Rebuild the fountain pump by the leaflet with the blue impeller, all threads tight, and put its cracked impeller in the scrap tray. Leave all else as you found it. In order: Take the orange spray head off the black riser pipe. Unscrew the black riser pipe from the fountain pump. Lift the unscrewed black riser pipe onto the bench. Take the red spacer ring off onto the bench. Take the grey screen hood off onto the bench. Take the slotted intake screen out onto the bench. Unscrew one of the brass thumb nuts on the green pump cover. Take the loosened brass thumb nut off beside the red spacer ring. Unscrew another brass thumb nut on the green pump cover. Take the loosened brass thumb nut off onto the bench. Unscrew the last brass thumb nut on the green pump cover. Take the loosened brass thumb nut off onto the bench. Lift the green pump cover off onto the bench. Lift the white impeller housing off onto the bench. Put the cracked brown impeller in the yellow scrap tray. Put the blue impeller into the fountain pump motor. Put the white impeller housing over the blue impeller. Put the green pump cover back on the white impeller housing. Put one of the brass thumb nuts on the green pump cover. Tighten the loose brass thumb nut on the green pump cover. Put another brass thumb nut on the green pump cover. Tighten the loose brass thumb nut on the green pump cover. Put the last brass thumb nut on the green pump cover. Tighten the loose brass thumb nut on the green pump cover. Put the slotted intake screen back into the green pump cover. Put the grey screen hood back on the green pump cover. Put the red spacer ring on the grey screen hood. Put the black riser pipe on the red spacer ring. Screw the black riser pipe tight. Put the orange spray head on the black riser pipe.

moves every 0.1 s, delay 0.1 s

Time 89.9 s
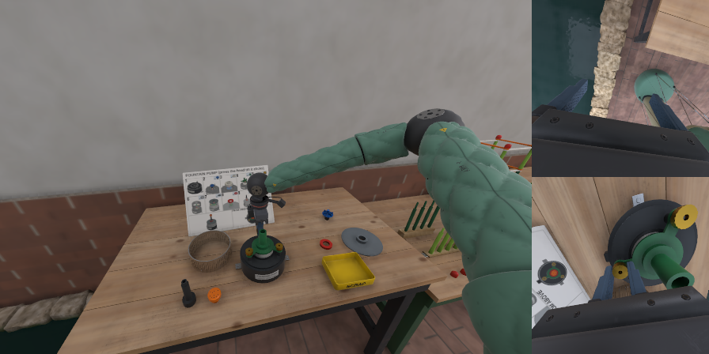C526 R496639401500600500519500402024e607530371 L344582280500600500598500522110e320576167

R501499499500477500500
R501499499500457500500e496508503
R501499500500448500500
R501499500500446500500
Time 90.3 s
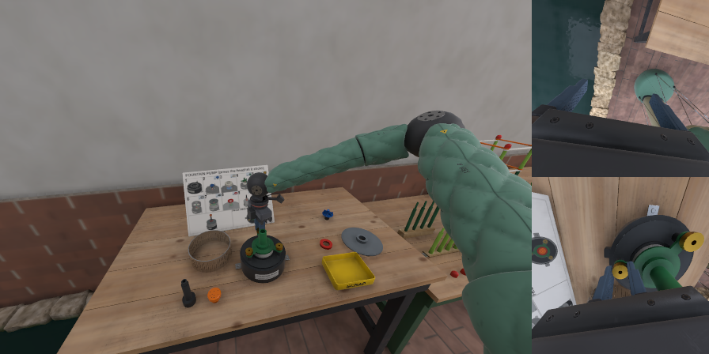C526 R496638401500600500560500420024e607531371 L344582280500600500598500522110e320575167

R501499500500447500500e498508503
R500499500500446500500
R500499500500447500500
R500499500500447500500e497508503
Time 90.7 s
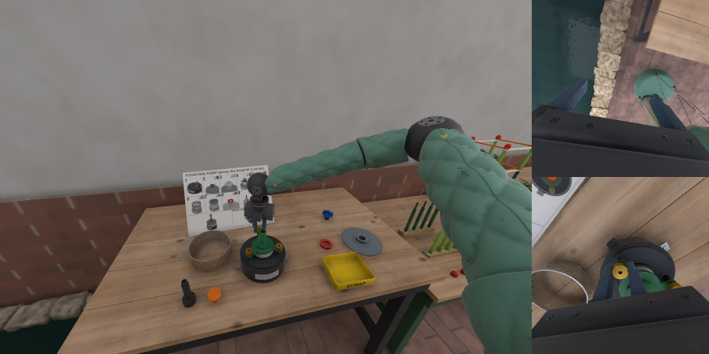C526 R496639401500600500598500479024e609534371 L344582280500600500598500522110e320576167

R500499500500446500500
R500499500500447500500
R500499499500447501500e498507502
R500499499500447501500
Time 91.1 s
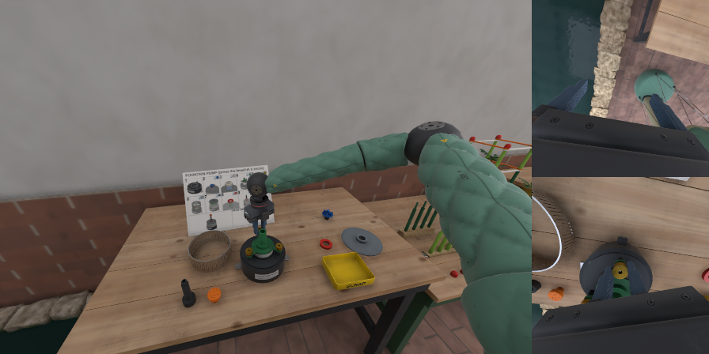C526 R496638401500600500576500565024e610538372 L344582280500600500598500522110e320575167

R500499499500446501500
R500499499500446501500e499507502
R500499499500446501500
R500498499500447501500
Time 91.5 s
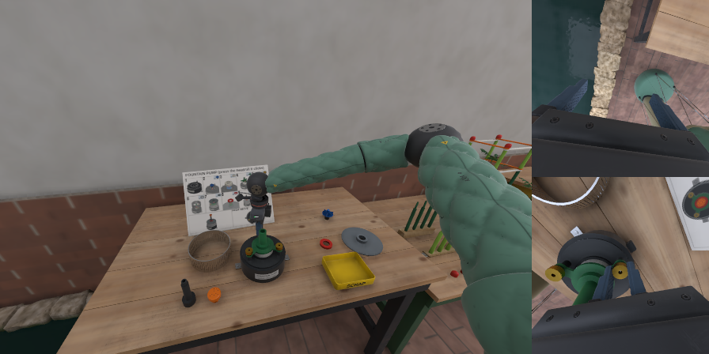C526 R496638401500600500504500600024e610539371 L344581280500600500598500522110e319575167

R500498499500448501500e498506502
R500498499500446500500
R500498499500446500500
R500497499499447501500e498506502
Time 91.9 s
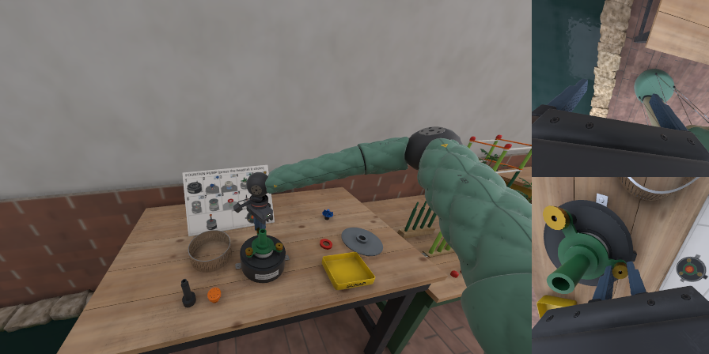C526 R496638401501600500438500578024e611541372 L344581280500600500598500522110e320576167

R500497499499447500500
R500497499500447500500
R500497499500446500500e497505502
R501496499500446500500
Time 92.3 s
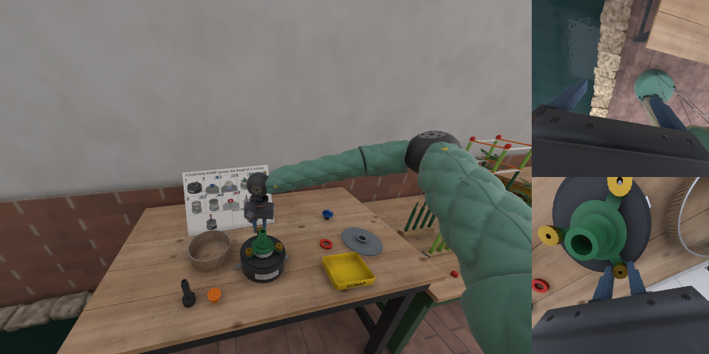C526 R496638401500600500400500509024e612544372 L344582280500600500598500522110e320576166

R501496499500447500500e497504502
R501496499500450500500e497504502
R500496499500469500500e497503502
Re496501502
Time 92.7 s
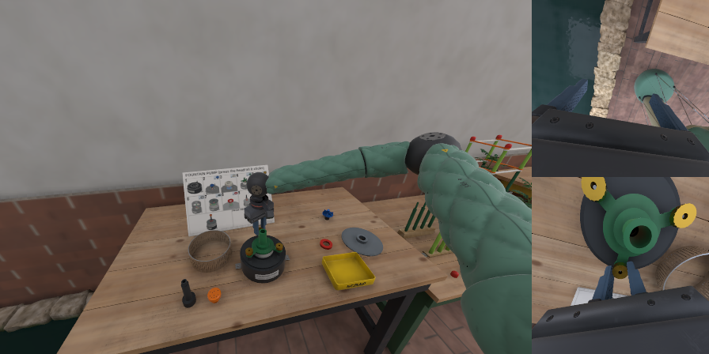C526 R496638401500600500424500435024e613545371 L344582280500600500598500522110e320576166

R501496499500498500500
hold
hold
R501496499500501500512
hold
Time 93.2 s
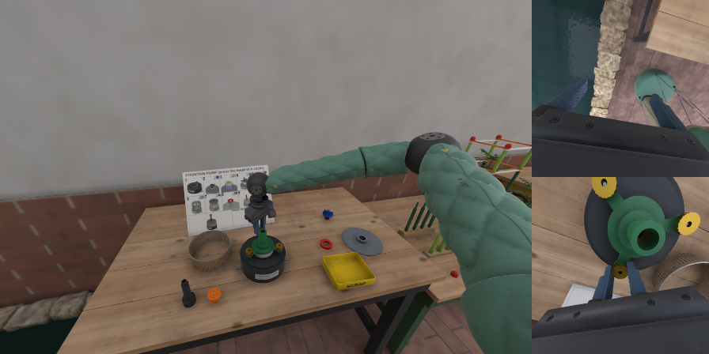C526 R496638401501600500431501428024e613544371 L344582280500600500598500522110e320576166

hold
hold
R501499499500503500500
R501500500500522500500
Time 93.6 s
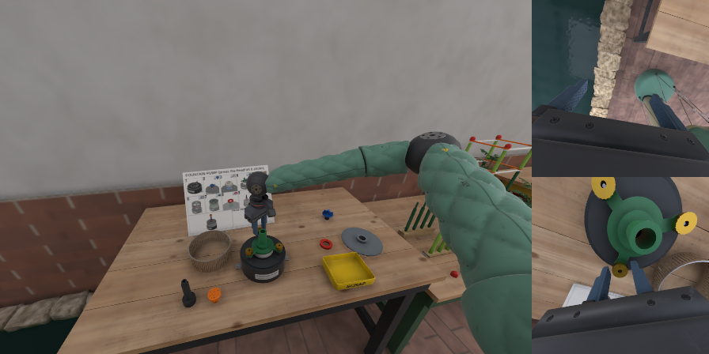C526 R496637401501600500431501428036e613544372 L344582280500600500598500522110e320576167

R501500500500543501500e495500502
R501500499500552501500
R501499499500554500500e494498502
R502499499500553500500
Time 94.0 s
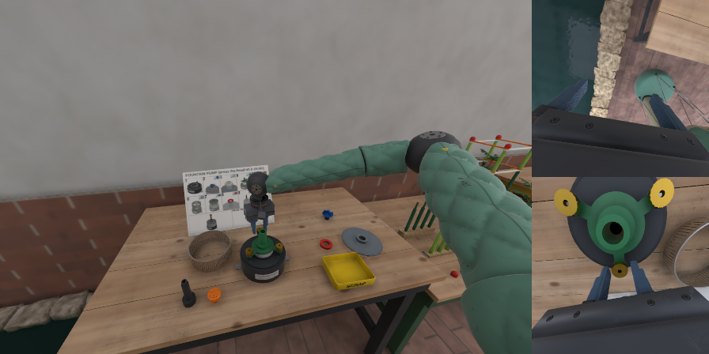C526 R495638401500600500407500465036e612544372 L344582280500600500598500522110e320575167

R501498499500554500500e495499502
R501499499500554500500
R501499499500553500500e494497502
R501500499500554500500
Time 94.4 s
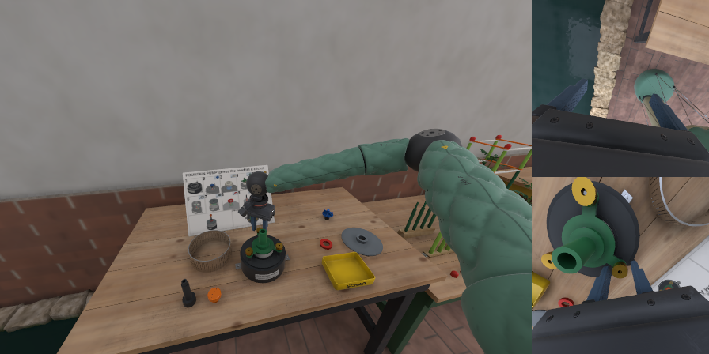C526 R496638401501600500415501552036e612542372 L344582280500600500598500522110e320575167

R501499499500553500500e494498502
R501499499500553501500
R501498500501554501500e495496501
R502499499500554500500
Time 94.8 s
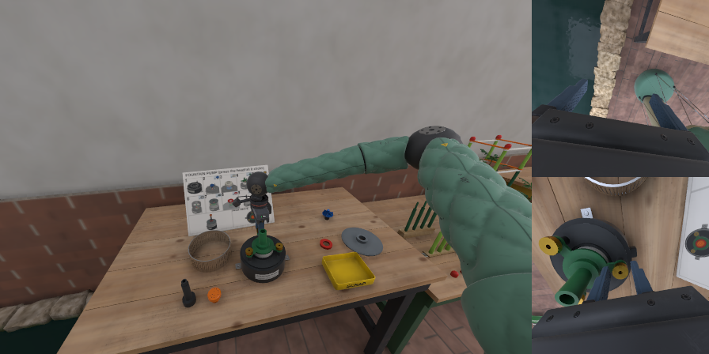C526 R496638401500600499470501596036e611541371 L344582280500600500598500522110e320575167

R501499499500553500500e493496502
R501499500500554500500
R501498500500553500500
R501499499500553500500e493496502
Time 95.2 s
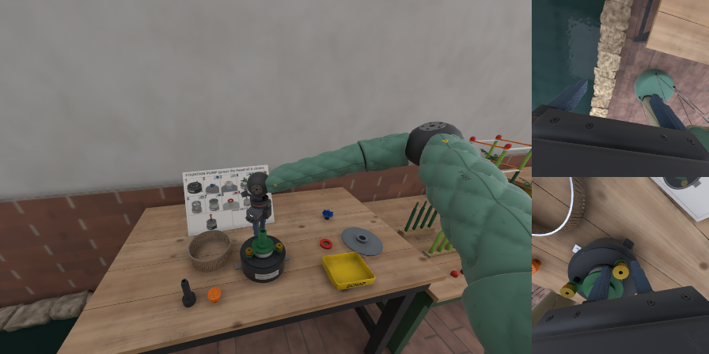C526 R495638401500600500550500587036e610538371 L344581280500600500598500522110e320575167

R501499499500553500500
R501498499500554500500
R502499499500554500500e492495502
R501499499500553500500
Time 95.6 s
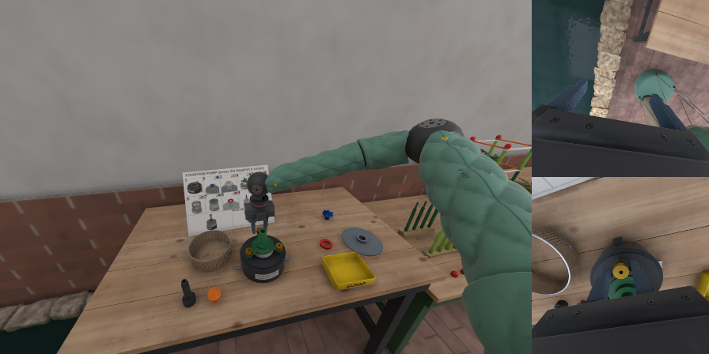C526 R495638401500600500597500523036e610536371 L344582280500600500598500522110e320576167

R501499499500554500500
R501499499500553500500e491495502
R501499500500549500500
R501499500500531500500
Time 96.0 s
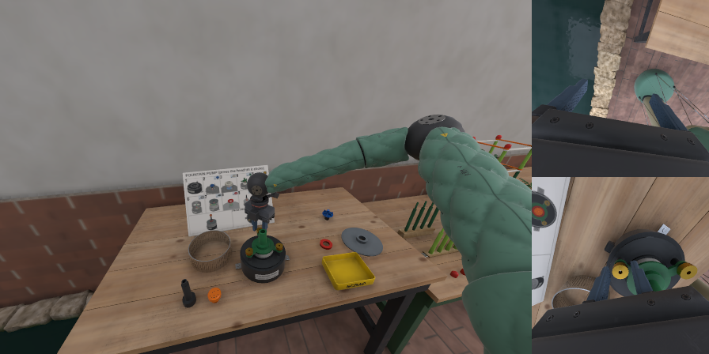C526 R496638401500600500577500437036e608533371 L344582280500600500598500522110e320576167

R501499499500511500500
hold
R501498499500500500464
hold
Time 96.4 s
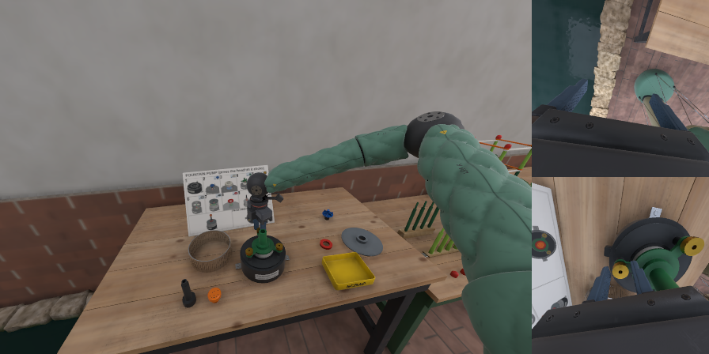C526 R496639401500600500557500418036e608532371 L344582280500600500598500522110e320576167

hold
hold
R501499500
hold
R501499500500496500500
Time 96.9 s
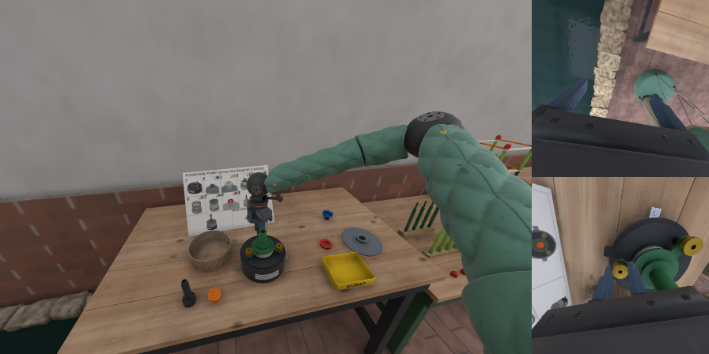C526 R496638401500600500557500418025e607532371 L344582280500600500598500522110e320576167

R501499500500477500500
R501499500500457500500e499506502
R501499500500448500500
R501499500500445500500
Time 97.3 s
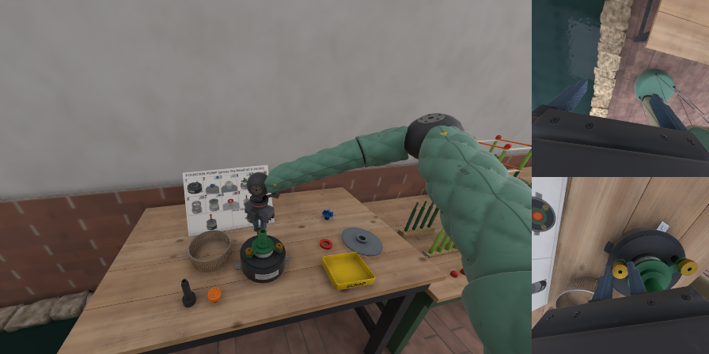C526 R496638401500600500580500441025e608533371 L344582280500600500598500522110e320575167

R501499500500446500500e498509503
R501499500500445500500
R500499500500447501500e499507502
R500499500500445501500
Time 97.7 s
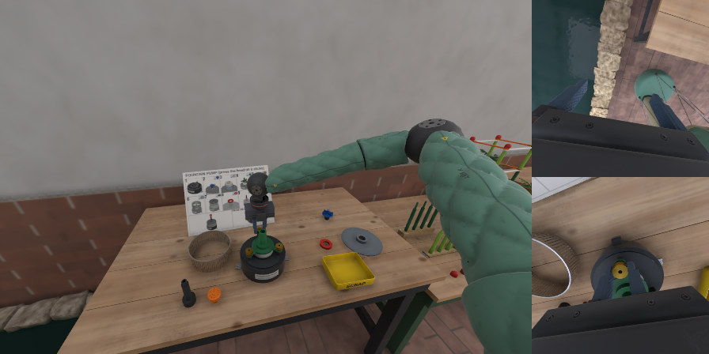C526 R496638401500600500596500528025e609536371 L344582280500600500598500522110e320575167

R500499500500445500500
R500499500500445501500e497509503
R500499500500446501500
R500499500500446501500e498506502
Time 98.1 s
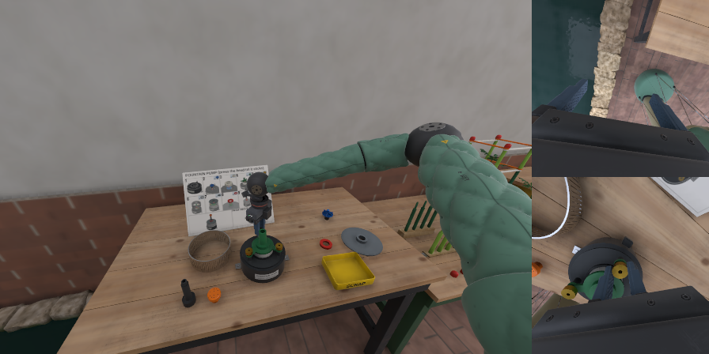C526 R496638401500600500554500584025e610538372 L344582280500600500598500522110e319575167

R500499500500446501500
R499499499500445501500
R499498499500445501500e498506502
R500498499500445501500
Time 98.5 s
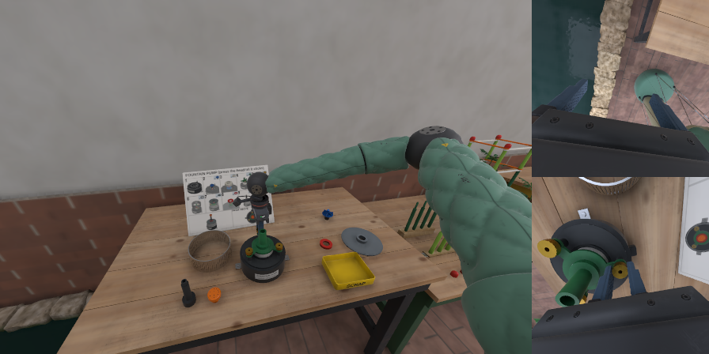C526 R496638401500600500476500597025e611541372 L344582280500600500598500522110e320575167

R500498499500446500500
R500498499499445500500e496507503
R500497499499446500500
R500497498500445500500e497504502
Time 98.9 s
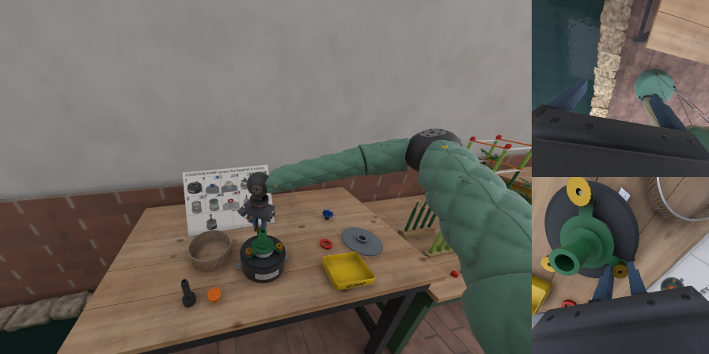C526 R496638401500600500412500548025e612542371 L344581280500600500598500522110e320576166

R500497498500445500500
R500497498499446500500
R501496498500446500500e497504502
R501496498500450500500e496501502
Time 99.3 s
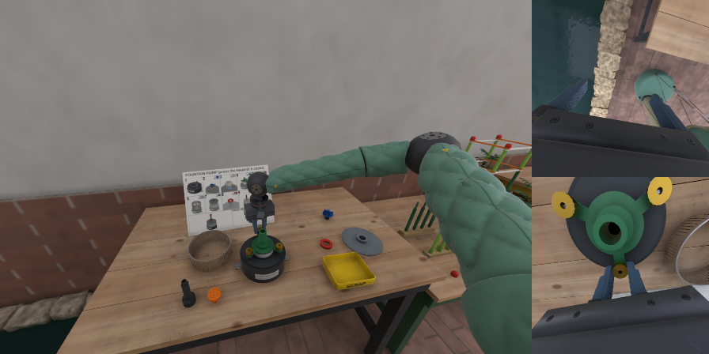C526 R496638401500600500409500459025e613544371 L344581280500600500598500522110e320576166

R501496499500469500500
R501496499500489500500
hold
hold
